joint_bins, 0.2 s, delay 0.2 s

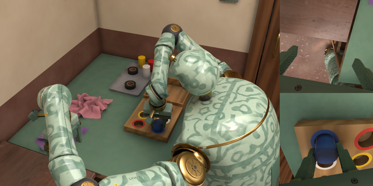R joints 137 18 -107 133 134 -96 31, 373 -91 60, 7 -21 -97, 96 28 1, 40. L joints 146 59 -100 103 164 -135 96, 502 318 224, 0 0 -100, 0 -100 0, 110. Torso joints 139. Base. Camera -40 808 955, 39 -70 -59, -88 -47 -3

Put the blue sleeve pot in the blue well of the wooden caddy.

128 128 128 130 128 129 129 69 128 128 128 128 128 128 128 255 128 128 128 128
